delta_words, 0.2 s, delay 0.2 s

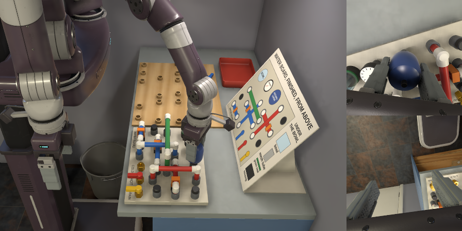R -232 581 522, 0 100 0, -1 0 100, 94. L 93 742 740, 0 100 0, -46 0 -89, 51. Base. Camera 828, 2 63 77, 100 -4 0

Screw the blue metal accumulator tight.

R right 0 L near 1 ccw 39 open 11 B500500500
